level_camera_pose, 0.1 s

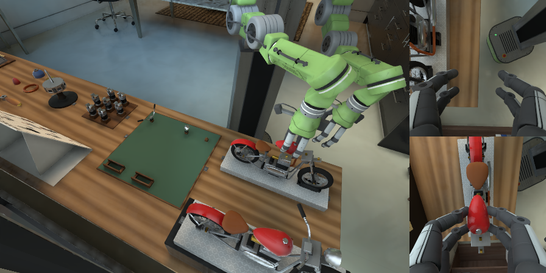R 280 501 406, -2 100 0, 45 1 89, 25, tips 18 -20 146, 18 21 146, -18 23 146, -18 -22 146. L 444 557 515, -22 97 10, 42 0 91, 71, tips 19 44 146, 18 -43 147, -18 -43 147, -18 44 147. Base. Camera 689, 1 75 66, 100 -2 0
R570625352498600500545501589025t500500500i500500500m500500500r500500500 L611639379478597510542500591071t500500500i500500500m500500500r500500500 B500500500

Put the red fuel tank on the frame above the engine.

R572629351498600500544501590010t500522490i500468484m500466484r500534484 L611639379478597510542500591070
